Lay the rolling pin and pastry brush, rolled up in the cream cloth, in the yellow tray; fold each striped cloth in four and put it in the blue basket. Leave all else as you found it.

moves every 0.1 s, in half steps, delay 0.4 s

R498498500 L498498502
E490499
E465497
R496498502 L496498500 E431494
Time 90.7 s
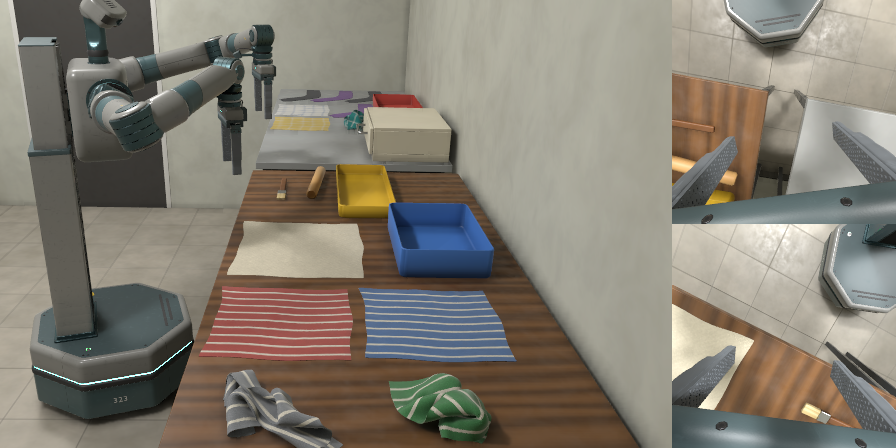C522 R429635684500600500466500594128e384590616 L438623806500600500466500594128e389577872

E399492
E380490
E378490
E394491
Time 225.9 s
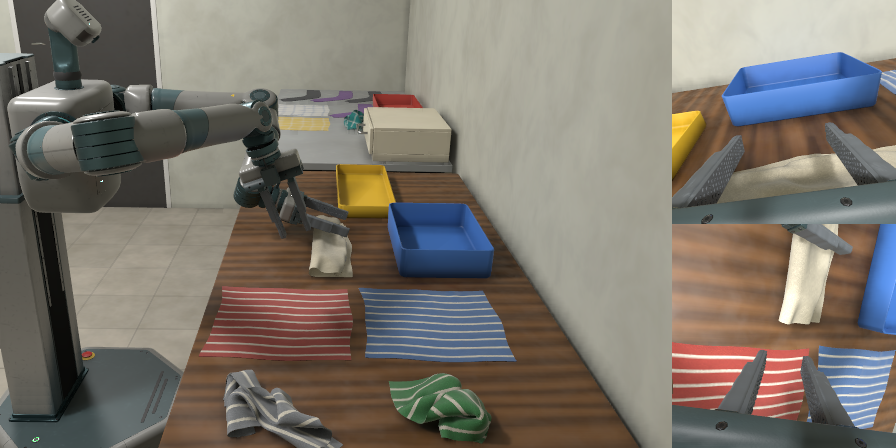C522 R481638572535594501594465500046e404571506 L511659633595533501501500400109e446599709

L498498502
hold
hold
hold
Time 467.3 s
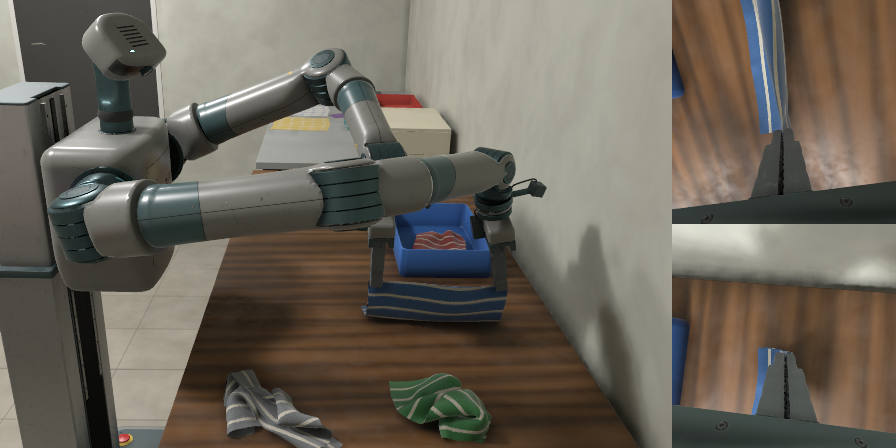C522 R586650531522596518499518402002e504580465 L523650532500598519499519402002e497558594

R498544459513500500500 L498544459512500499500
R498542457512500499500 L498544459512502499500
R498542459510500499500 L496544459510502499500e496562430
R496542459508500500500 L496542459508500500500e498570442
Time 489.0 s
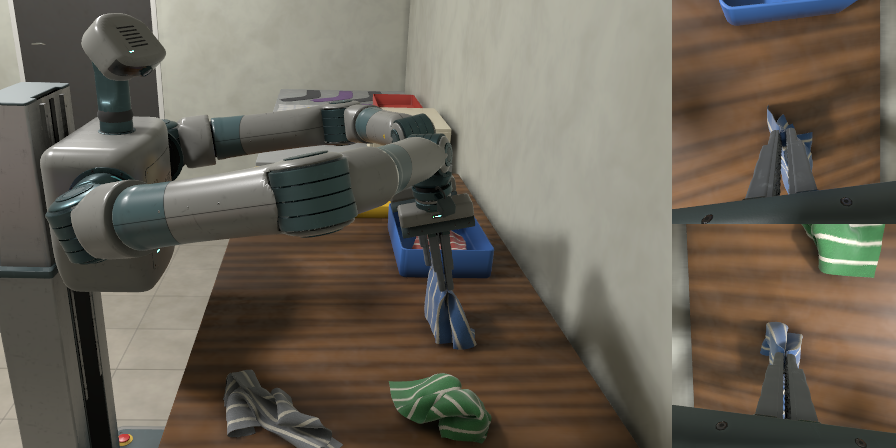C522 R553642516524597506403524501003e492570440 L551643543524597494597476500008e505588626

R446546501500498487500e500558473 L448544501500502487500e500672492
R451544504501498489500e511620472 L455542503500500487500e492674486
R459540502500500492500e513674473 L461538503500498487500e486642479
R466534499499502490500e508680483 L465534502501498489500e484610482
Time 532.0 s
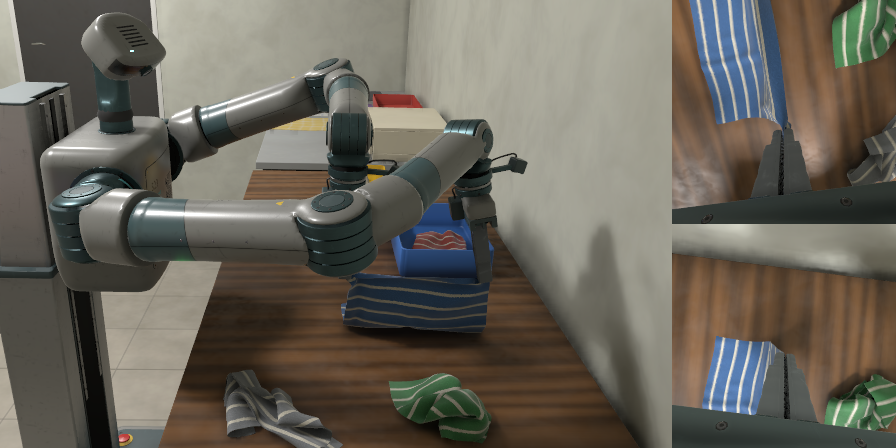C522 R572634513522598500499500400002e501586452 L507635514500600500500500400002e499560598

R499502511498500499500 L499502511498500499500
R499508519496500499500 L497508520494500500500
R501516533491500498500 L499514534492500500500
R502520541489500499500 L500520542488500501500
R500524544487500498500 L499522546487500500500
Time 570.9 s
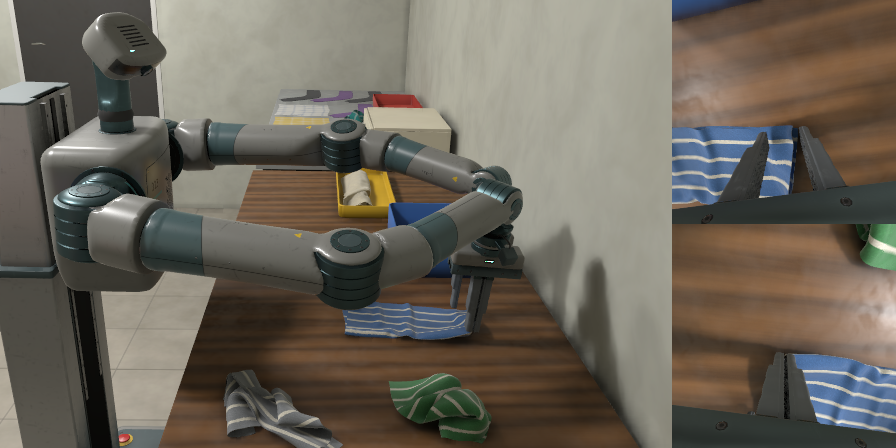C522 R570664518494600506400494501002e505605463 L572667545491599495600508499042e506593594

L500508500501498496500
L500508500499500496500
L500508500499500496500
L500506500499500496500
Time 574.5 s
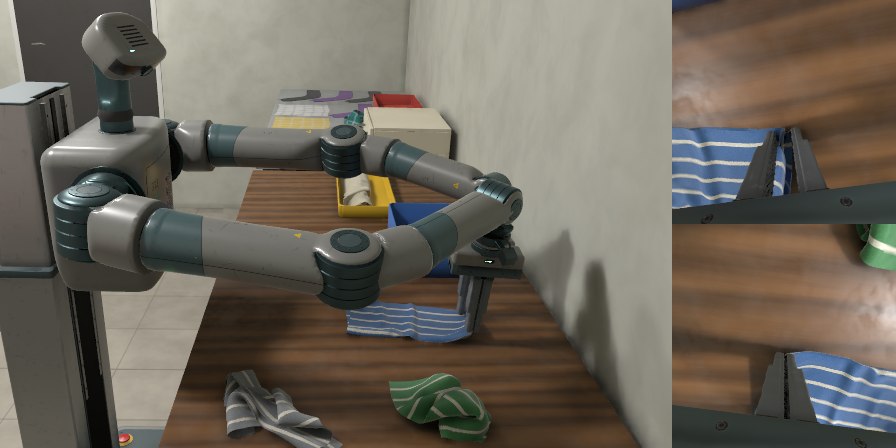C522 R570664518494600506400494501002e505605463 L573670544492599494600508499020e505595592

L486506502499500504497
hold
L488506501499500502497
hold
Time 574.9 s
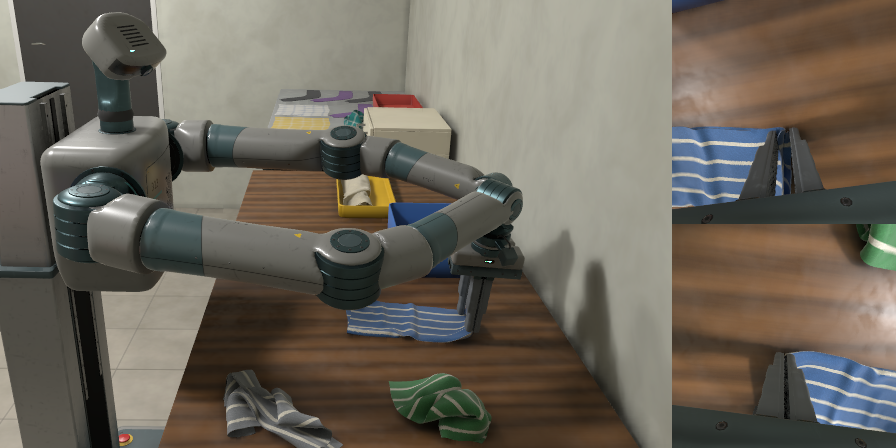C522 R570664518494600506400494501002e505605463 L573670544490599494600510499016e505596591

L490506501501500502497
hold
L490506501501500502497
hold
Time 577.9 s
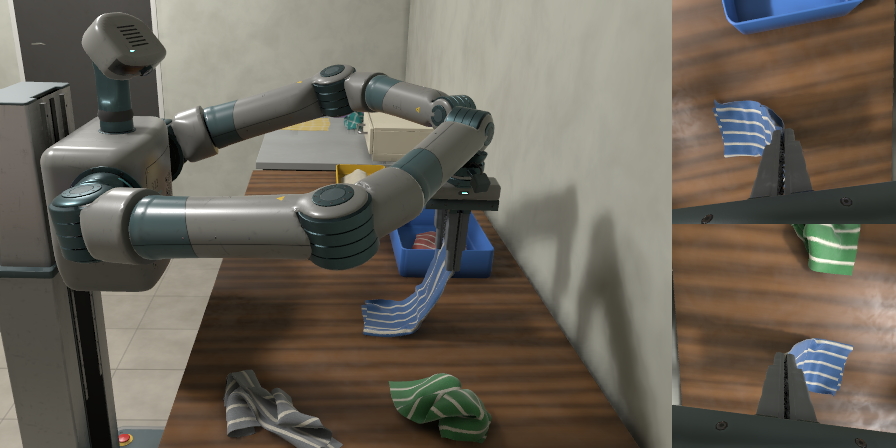C522 R556628519500600506400500501002e501579453 L556629545500600494600500499003e500563615

R479412512e480428518 L479414514499500496500
R482412516e480430525 L482412518
R487412518499500498500e482434532 L487412518
R490412522e482440539 L492412521
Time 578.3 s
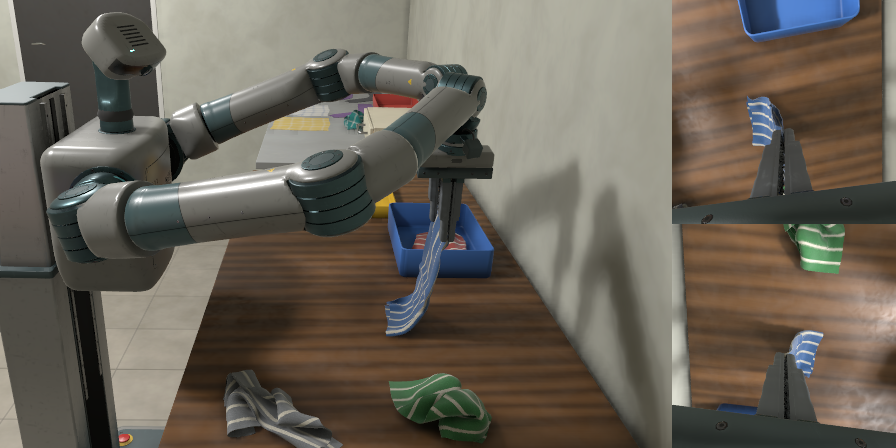C522 R553614520502600507400502501002e497567454 L552615547502600494600498499003e496555617

R494414523499500496500e479436544 L494414523501500498500
R496414522e480440547 L496414522
R498414521e482446551 L496414522
R495424520501500498500e487454548 L495424520
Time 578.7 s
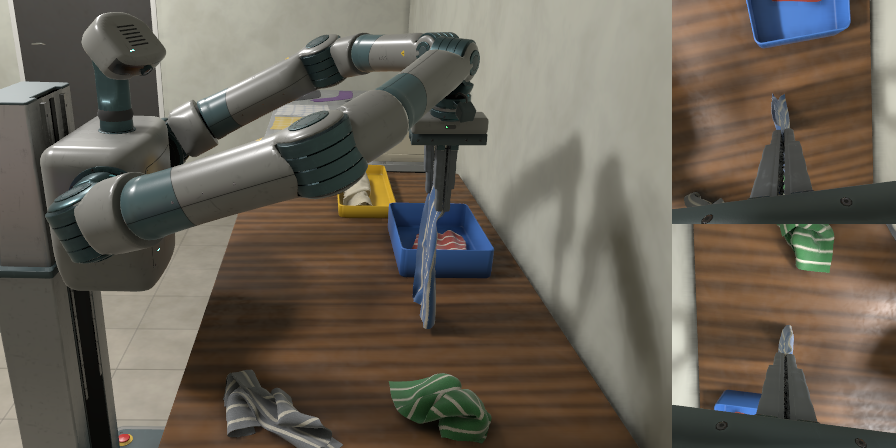C522 R550600523503600506400503501002e494555458 L550601550503600494600497499003e493548618

R499440517e485458542 L497440518499500498500
R497462511 L499464511
R499480504499500498500
hold
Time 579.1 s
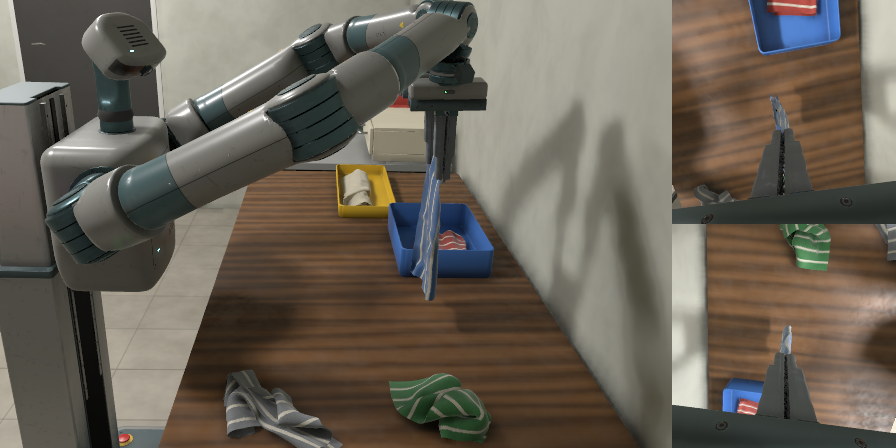C522 R550586526504600506400504501002e491545465 L550587553504600494600496499003e490542616

hold
hold
L496498501
hold
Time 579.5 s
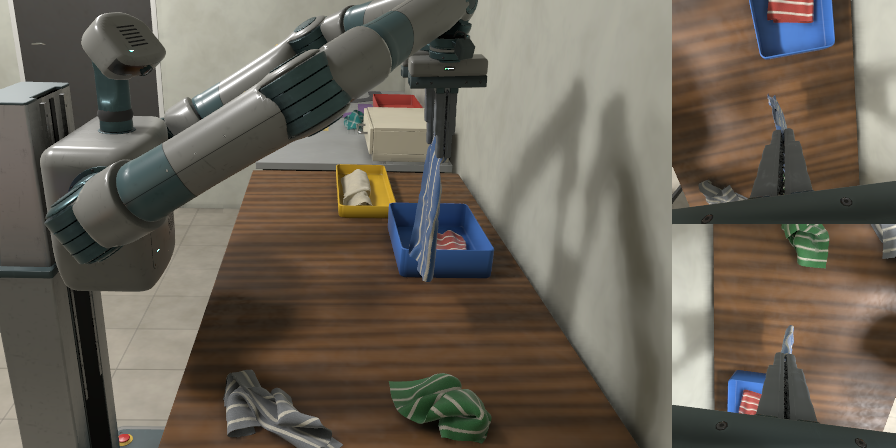C522 R550579528505600506400505501002e489541468 L550581555504600494600496499003e489541615

hold
hold
hold
B500502500
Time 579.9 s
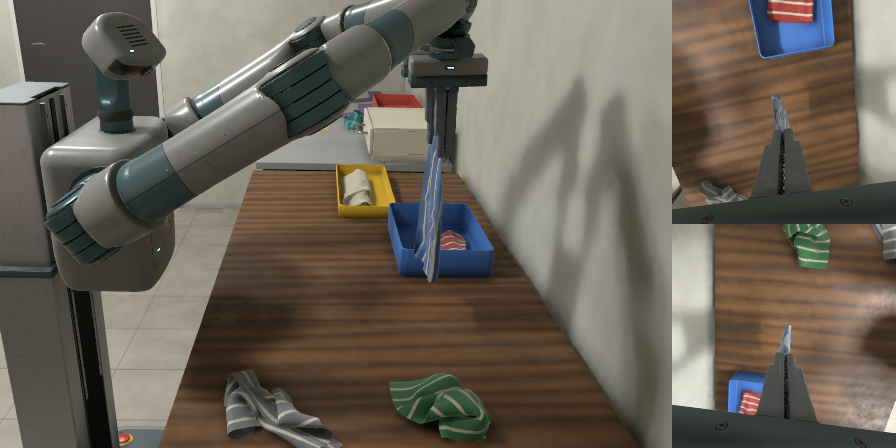C522 R550580528505600506400505501002e489541468 L550581555504600494600496499003e488540615

B500509500
B501520499
B501532499
B502543499
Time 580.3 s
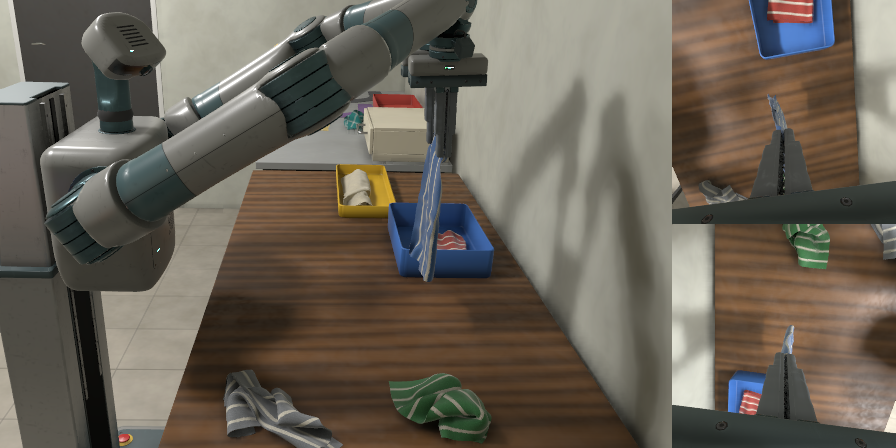C522 R550580528505600506400505501002e489541468 L550581555504600494600496499003e488540616

B502552499
B502559499
B502564499
B503568498
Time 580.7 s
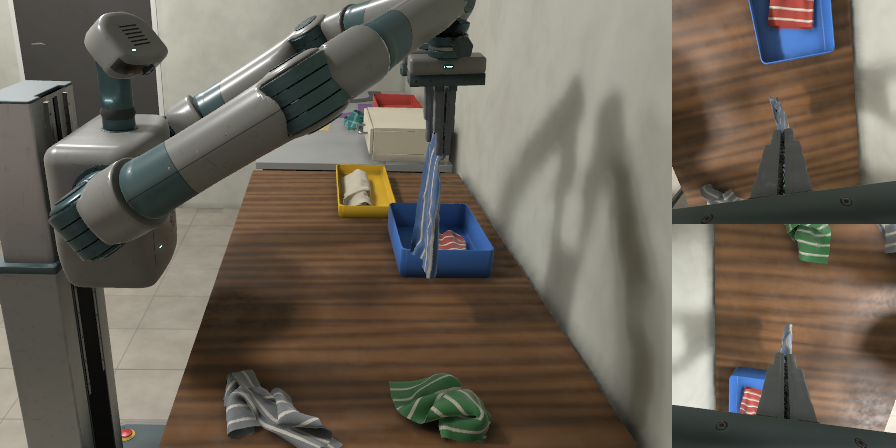C522 R550580536505600507400505501002e489541480 L550581563504600494600496499003e489540627

B503570498
B503570498
B502568499
R496498501 B502564499
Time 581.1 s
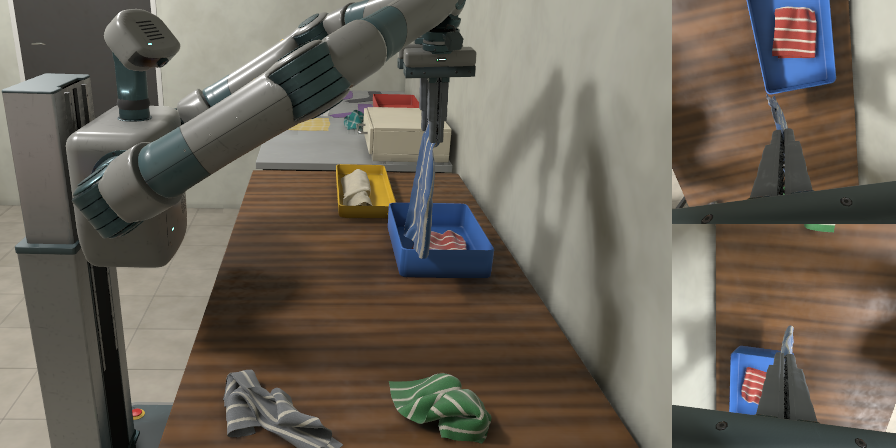C522 R551580561505600506400505501002e489541505 L551581588504600494600496499003e490540652

B502558499
B502550499
B502541499
B501531499
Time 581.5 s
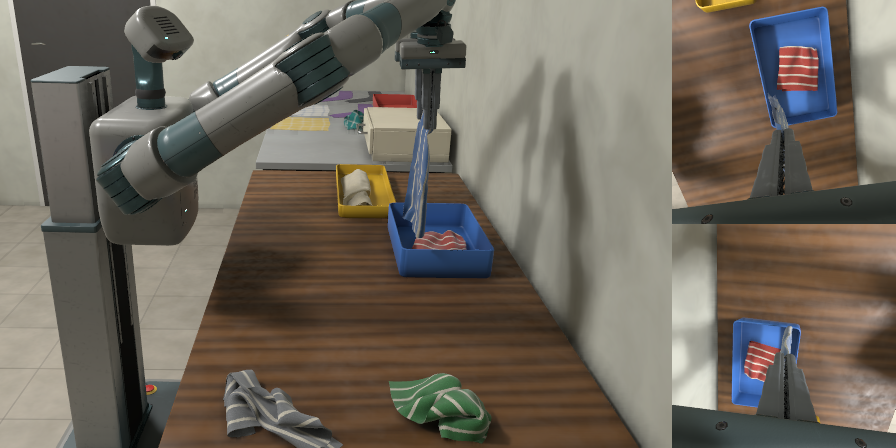C522 R552580589505600506400505502002e490541533 L552581616504600493600496498003e491540680

B501520499
hold
hold
hold
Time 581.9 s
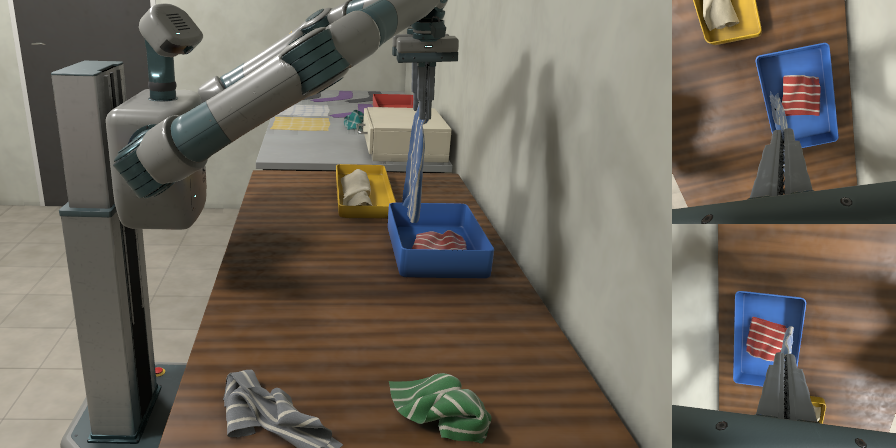C522 R552580609505600506400505502002e490541550 L552581636504600493600496498003e492540697

hold
hold
hold
hold
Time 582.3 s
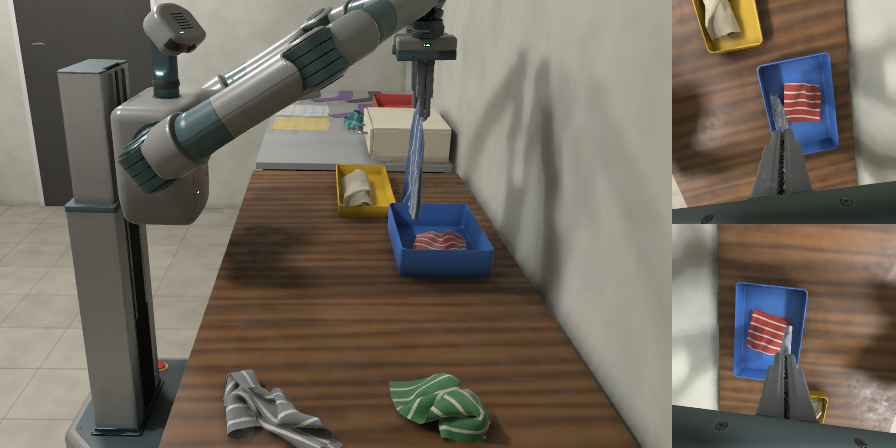C522 R552580611505600506400505502002e490541552 L552581638504600494600496498003e492540699

R498498499
hold
hold
hold
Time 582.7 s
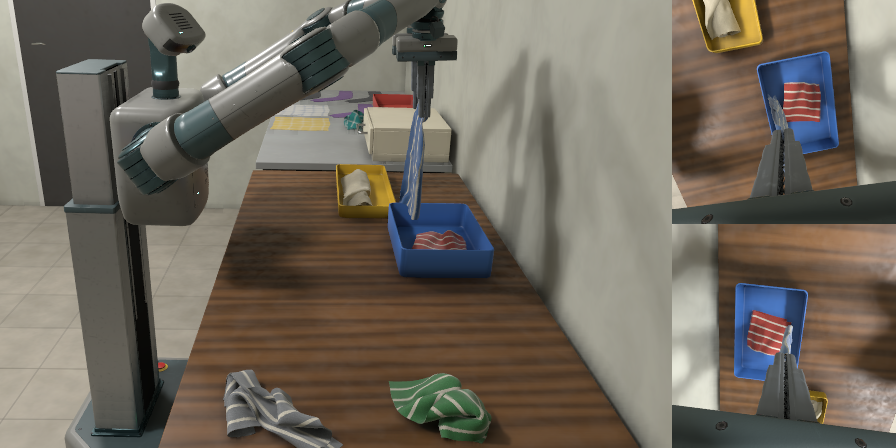C522 R552580611505600506400505502002e490541552 L552581638504600494600496498003e492540699

hold
hold
hold
hold
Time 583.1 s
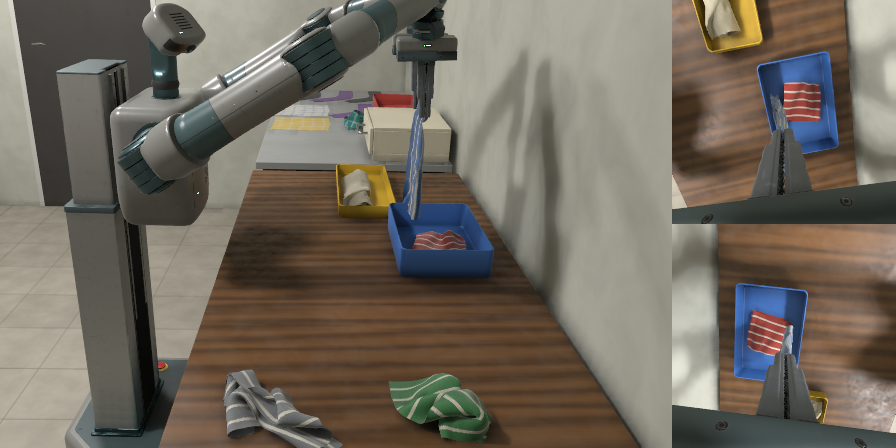C522 R552580611505600506400505502002e490541552 L552581638504600494600496498003e492540699

R499508503 L499508503
R502520506 L504518505
R507534508 L507534508
R510546512500498500500 L512544511499498498500
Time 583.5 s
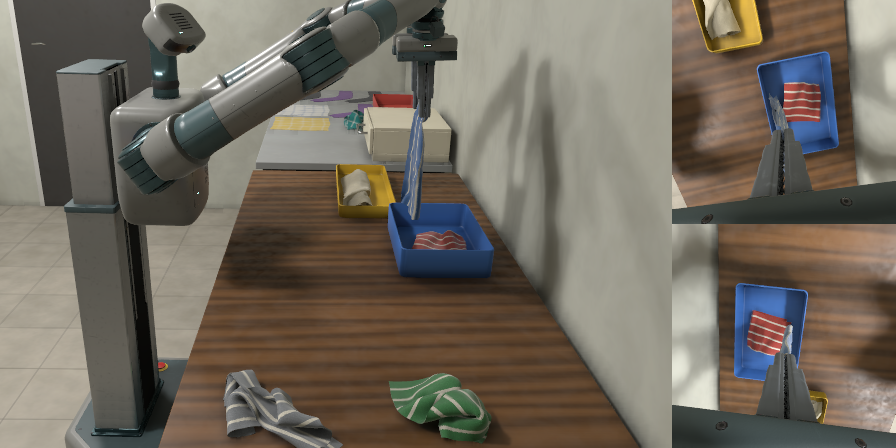C522 R552580611505600506400505502002e490541552 L552581638504600494600496498003e492540699

R510552514 L512550513
R510554512 L510552512
R507556508 L507554508
R504556505 L504554505
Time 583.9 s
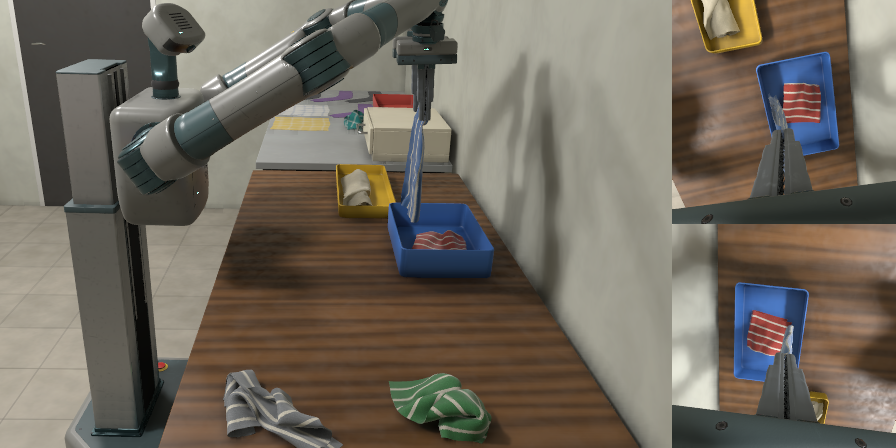C522 R553583612505600506400505502002e491543552 L553584638504600494600495498003e493543701

R503558501 L503556503
R504556501 L504556501
R515552500499500498500 L513554500499500498500
R523548499 L523550499
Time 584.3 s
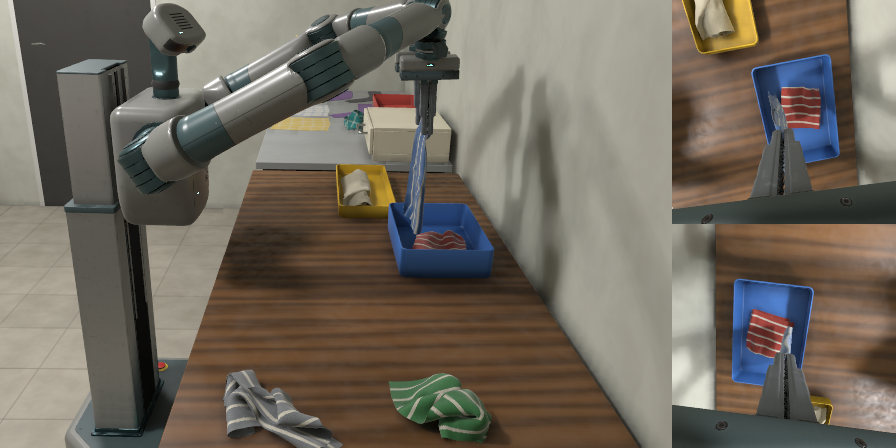C522 R555593614505600506400505501002e494548551 L555593640505600494600495499003e495546705

R534544500501500496500 L534546500499500496500
R538542501501500496500 L540540500501500496500
R540540500501500496500 L542540500
R540538500499500496500 L542538500501500496500
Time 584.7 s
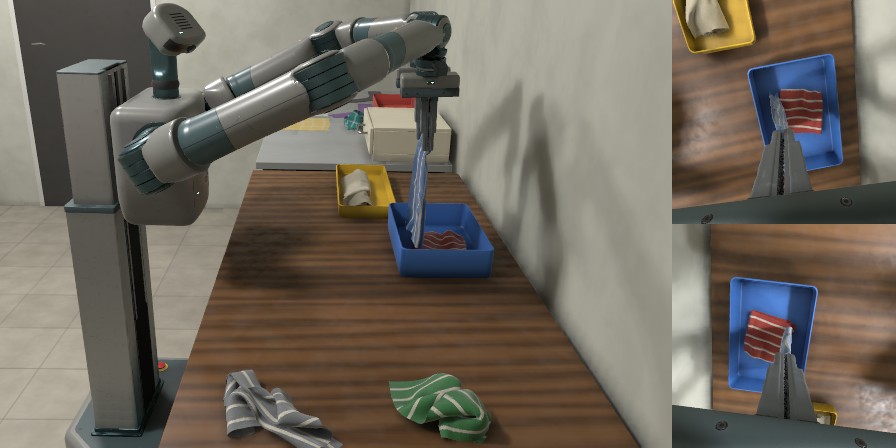C522 R557602614505600506400505501002e496552549 L557603640505600493600495499003e497551707

R542538500498500494500 L540538500500500494500
R542540502 L540540502
R542540502500500494500 L542538502
R540540500 L542540502501500496500
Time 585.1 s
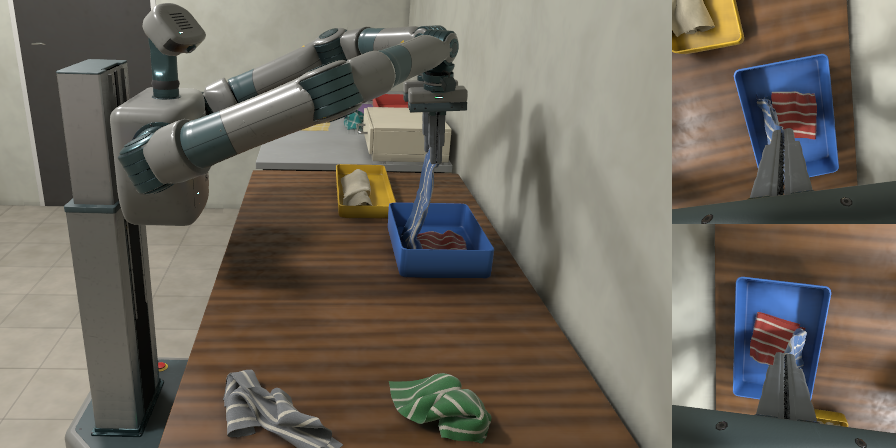C522 R563609613507600506400507501002e498557551 L564610640507600494600493499003e500556704

R542540500501500496500 L542540500
R542538500501500496500 L540538500500500494500
R540538500500500494500 L540538500
R540538500 L540538500500500494500
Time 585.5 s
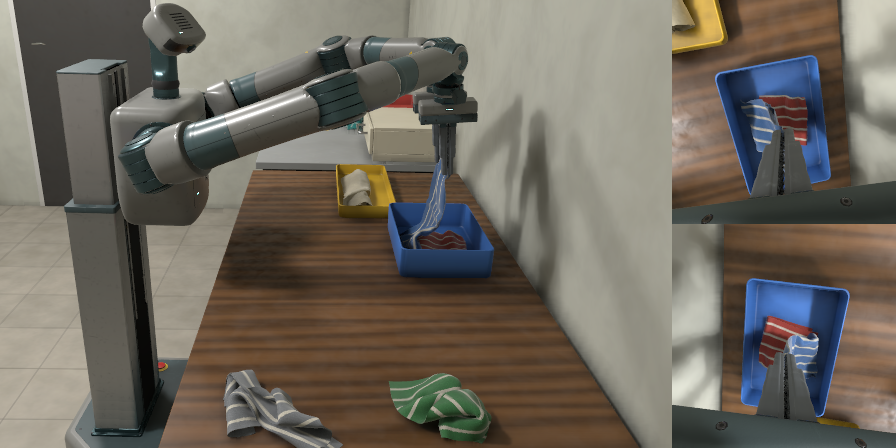C522 R571616614509599506400509501002e501561554 L571617640509599494600491499003e502561701

R540538500 L542538500
R540538500499500496500 L540538500500498494500
R536534501 L536534501
R527526500501500496500 L526528502
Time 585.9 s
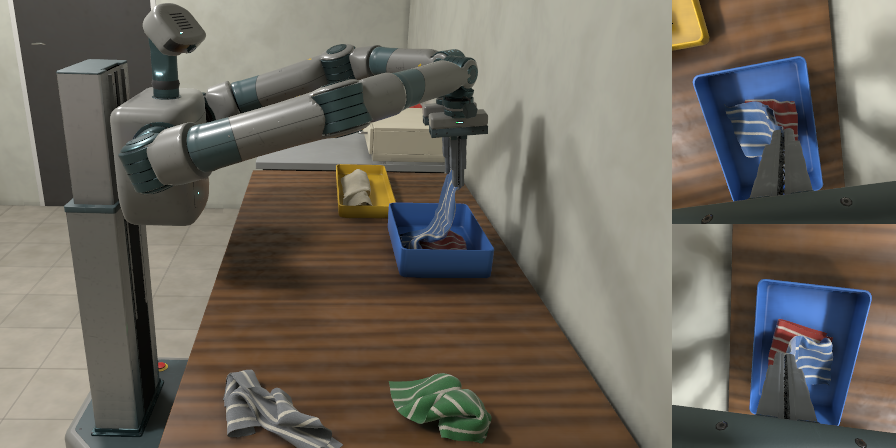C522 R578623613511599506401511501002e503566557 L578623640511599494599489498003e504566697

R515514500501500496500 L515514502
hold
R500500500
hold
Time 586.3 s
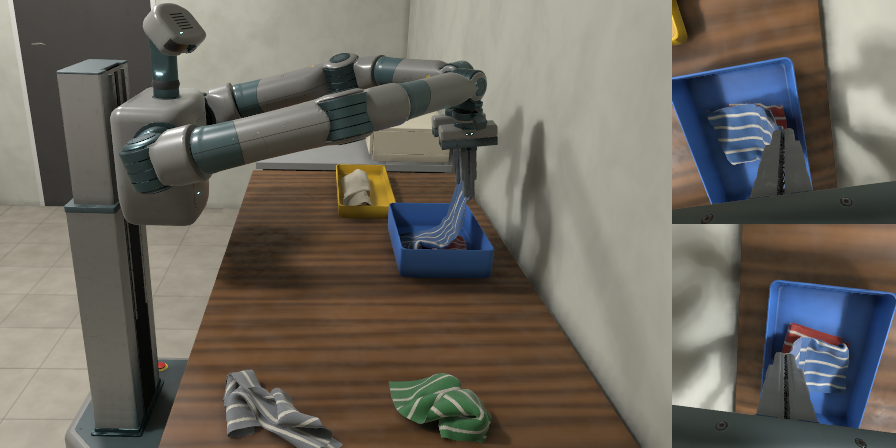C522 R585629613513599506401513501002e505570562 L585630640513599494599487499003e506570692

hold
hold
hold
hold
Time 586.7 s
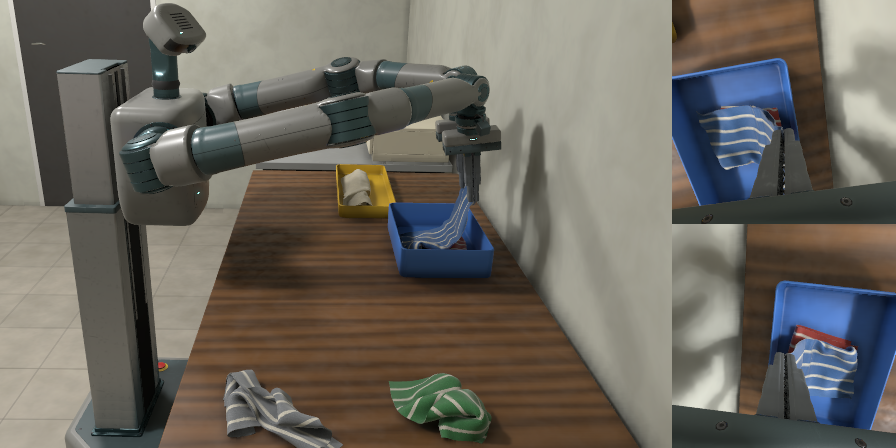C522 R586631613514599506401514501002e506571562 L587631640514599494599486499003e506571691

L497498499
L497498499
hold
hold
hold
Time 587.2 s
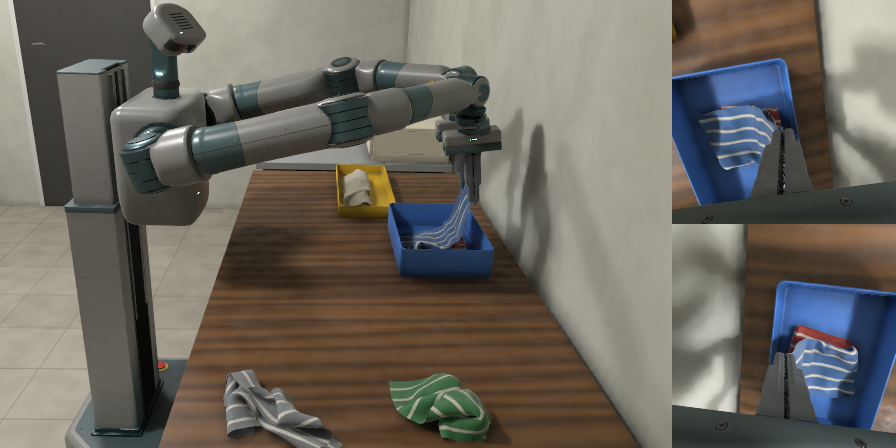C522 R587631613514599506401514501002e506571562 L587631640514599494599486499003e506571691

hold
R489488499 L489488499
R483476499499500503500 L481476500
R472460498 L473460500501502502500
R466448498499500504500 L465448500499502503500
R460442498 L462442499499502504500
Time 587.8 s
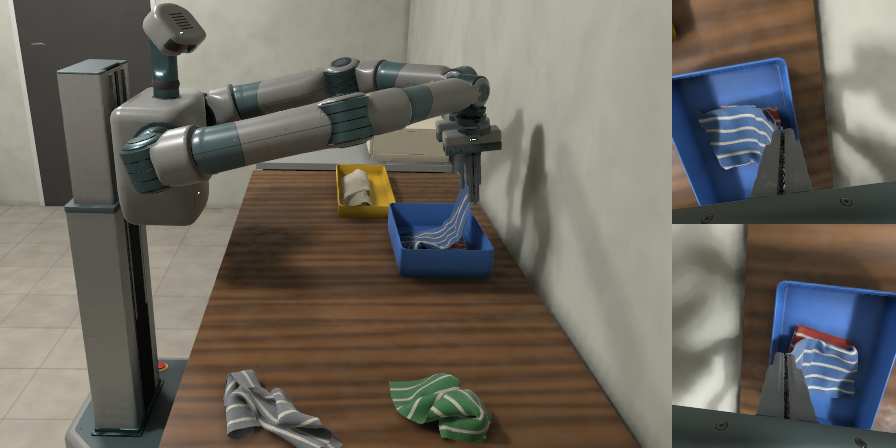C522 R586631613514599506401514501002e506571562 L587631640514599494599486499003e506571691

R460442498501500504500 L460440498
R458440498501500504500 L458440500
R458442498499500504500 L458440500499500504500
R456442499499500504500 L454444500
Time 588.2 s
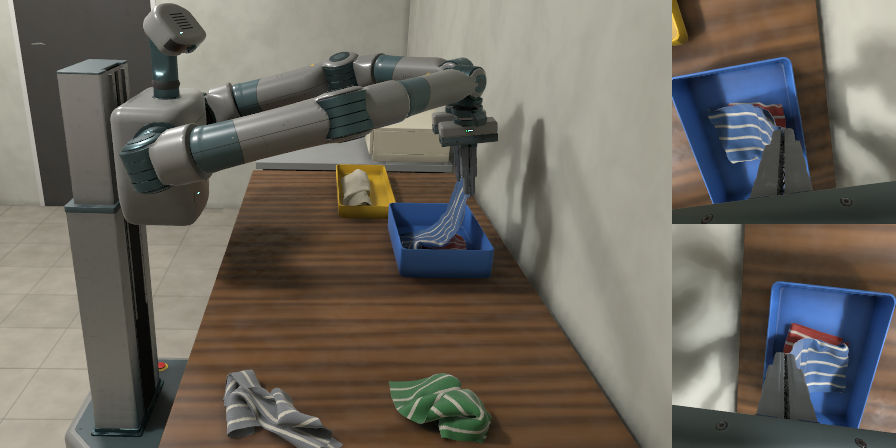C522 R582624613513599506401513501002e504566560 L582624639513599493599487498003e505566694

R452446500499500504500 L452446500499500504500
R451448498 L448448501
R449448499501500504500 L448448501501500504500
R448448499 L448448499
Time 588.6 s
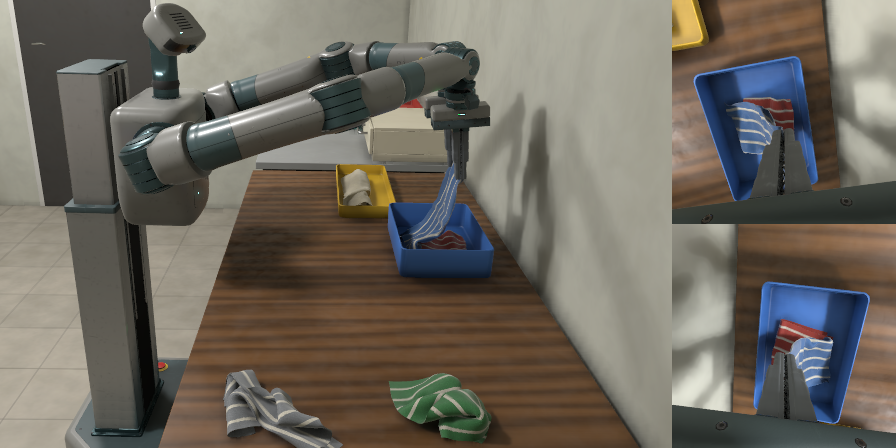C522 R575614613511599506401511501002e501561557 L576615639511599493599489498003e502560697

R446450500499500504500 L448450499499500504500
R446452500499500504500 L446452500499500504500
R442456501 L442456501
R440462502499500504500 L438462502501500504500
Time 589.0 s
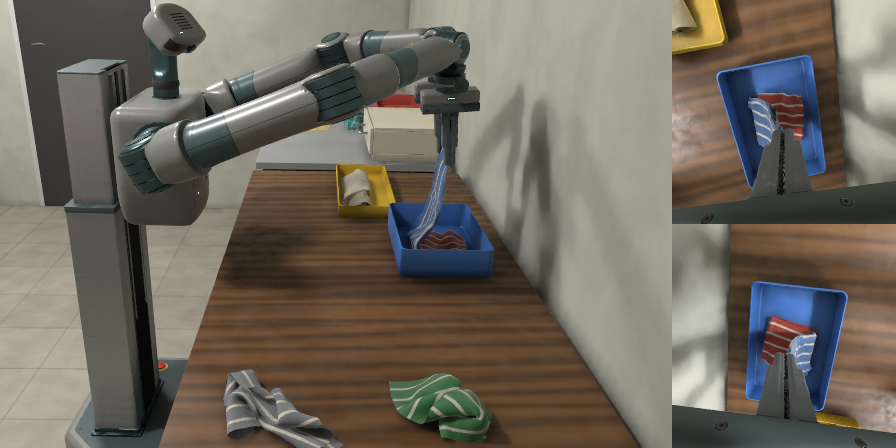C522 R568606613509599506400509501002e498556553 L568606639509599494600491498003e500555701

R437470500 L437468500
R441476499 L444474501499500504500
R452482500501500504500 L454482500
R469488501 L469488501
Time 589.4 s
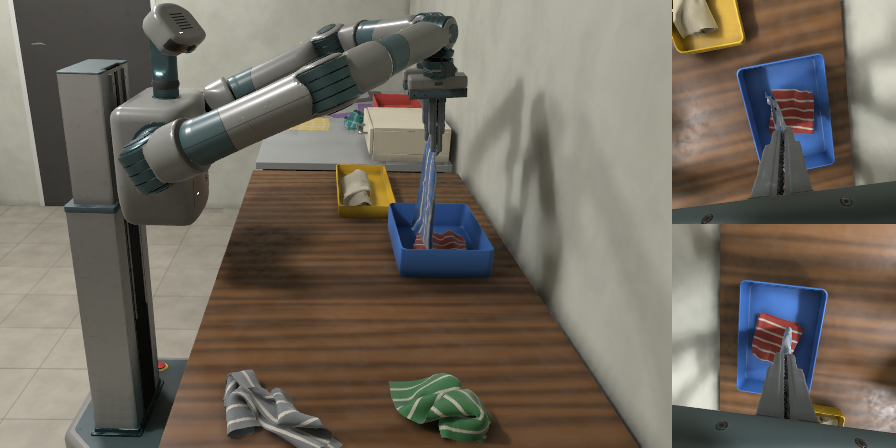C522 R559599613507600506400507501002e495551550 L559599639507600494600493498003e497550705

R485492500501500502500
R494496500
hold
hold
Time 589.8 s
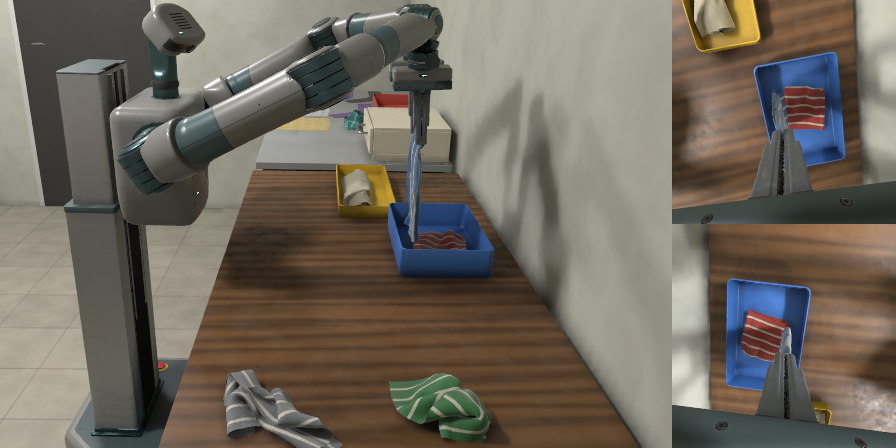C522 R551595613505600506400505501002e493548546 L551596639505600494600494498003e495547709

hold
hold
hold
hold
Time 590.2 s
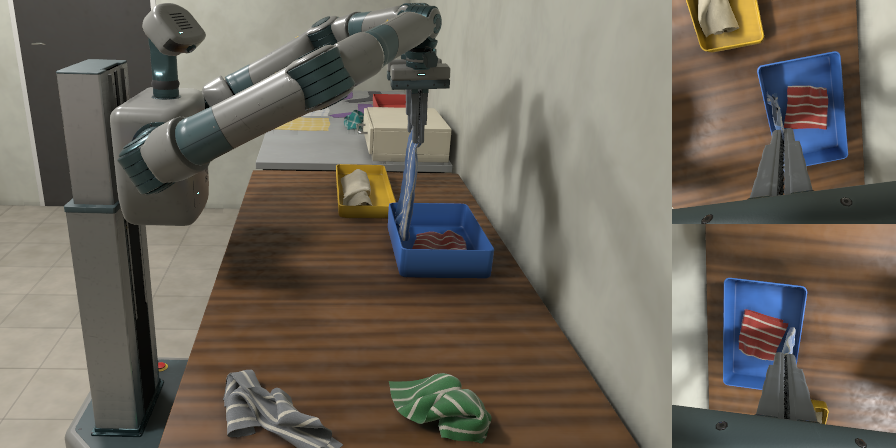C522 R550595613505600506400505501002e493548546 L550596640505600493600495498003e494546709

hold
hold
hold
hold
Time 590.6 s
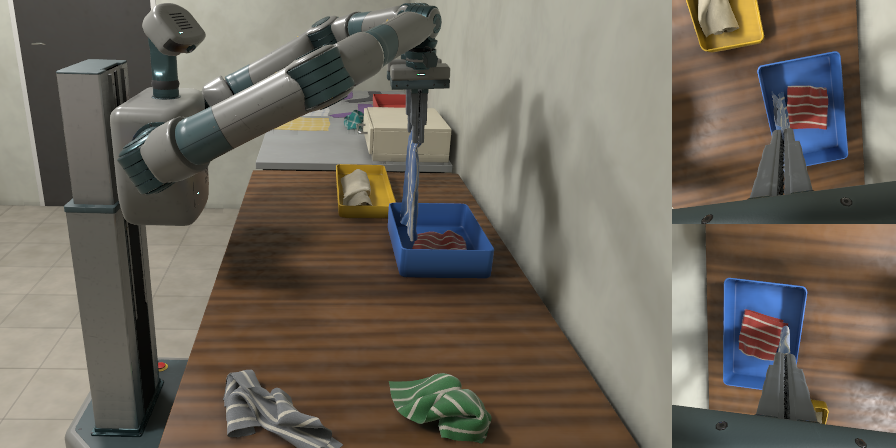C522 R550595613505600506400505501002e493548546 L550596640505600493600495498003e494546709

hold
hold
hold
hold
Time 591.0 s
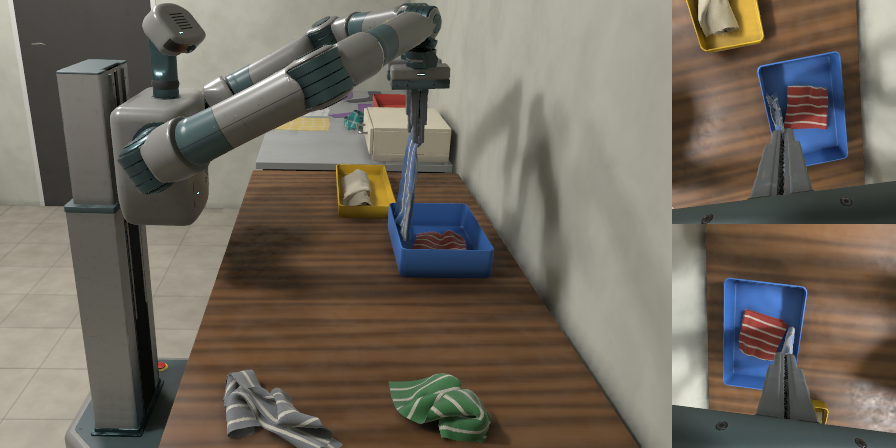C522 R550595613505600506400505501002e493548546 L550596640505600493600495498003e494546709

hold
hold
hold
hold
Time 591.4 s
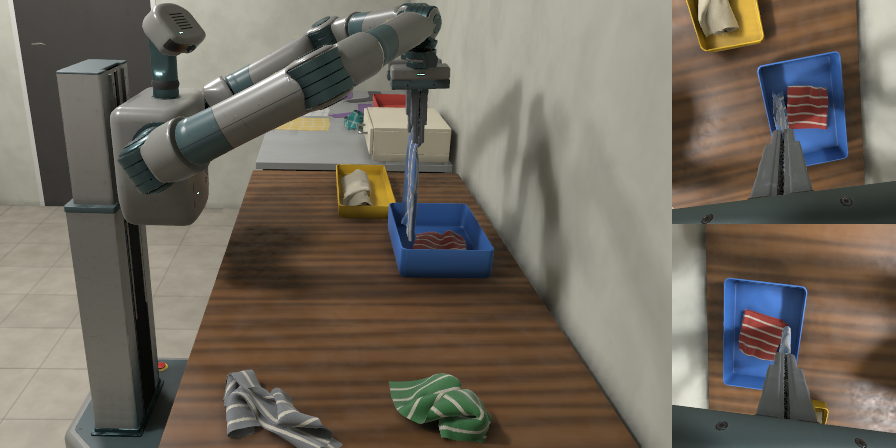C522 R550595613505600506400505501002e493548546 L550596640505600493600495498003e494546709

hold
hold
hold
hold
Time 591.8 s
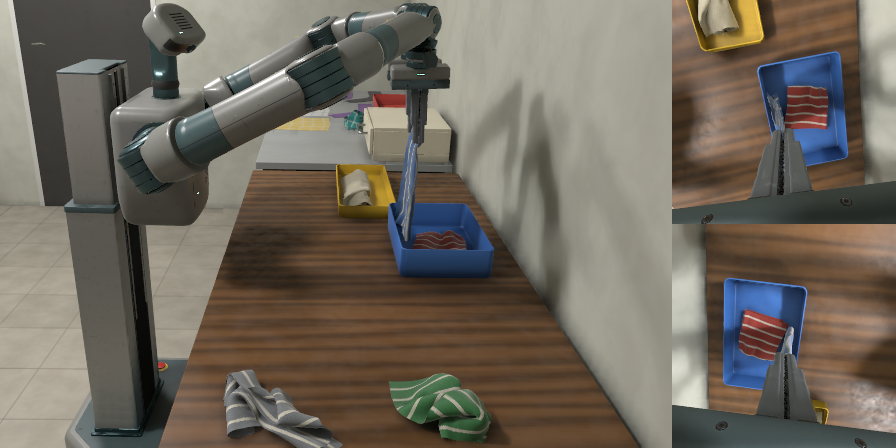C522 R550595613505600506400505501002e493548546 L550596640505600493600495498003e494546709

hold
hold
hold
hold
